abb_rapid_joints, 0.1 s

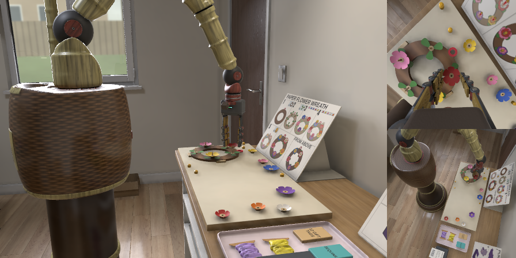R joints 4 40 38 76 0 26 -43, 629 -41 86, 1 0 -100, 63 -78 1, 47. Torso joints 406. Base. Camera -34 -1180 445, 38 90 -22, 92 -39 -2
MoveAbsJ [4.0,39.7,37.7,76.0,-0.1,25.9,-42.9], vmax, fine, tool0;
g_MoveTo 46.6;
Set_torso [406.3];
Set_base [0.0,0.0,0.0];

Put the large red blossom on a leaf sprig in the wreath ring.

MoveAbsJ [4.1,39.7,37.9,76.1,0.0,25.6,-43.0], vmax, fine, tool0;
g_MoveTo 46.1;
Set_base [-0.1,-0.2,0.0];
